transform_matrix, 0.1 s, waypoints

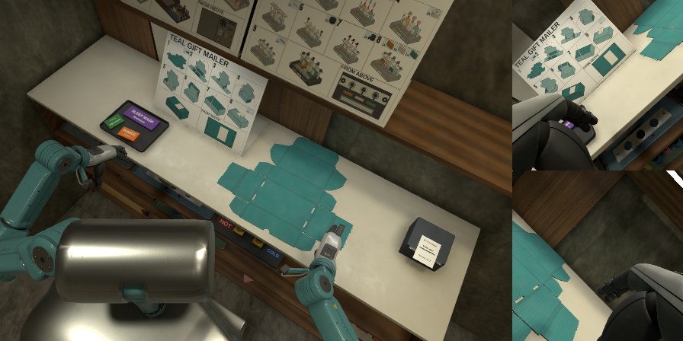R 483 -196 920, 40 -1 -92, 92 5 40, 96, tips 15 -12 123, 21 106 124, 4 106 125. L 321 455 953, 0 0 -100, -100 0 0, 96, tips 15 12 123, 21 -106 124, 4 -106 125. Base. Camera 17 -193 1945, 47 25 -85, 53 -84 5
right matrix: -0.044 0.916 0.399 0.483 0.999 0.052 -0.010 -0.196 -0.030 0.398 -0.917 0.920; gripper: 0.096; thumb: 0.015 -0.012 0.123; index: 0.021 0.106 0.124; middle: 0.004 0.106 0.125
left matrix: 0.000 -1.000 0.000 0.321 -1.000 0.000 0.000 0.455 0.000 0.000 -1.000 0.953; gripper: 0.096; thumb: 0.015 0.012 0.123; index: 0.021 -0.106 0.124; middle: 0.004 -0.106 0.125
base: 0.000 0.000 0.000

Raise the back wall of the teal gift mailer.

right matrix: -0.006 0.934 0.356 0.473 1.000 0.009 -0.005 -0.202 -0.008 0.356 -0.934 0.910
base: 0.000 0.000 0.001
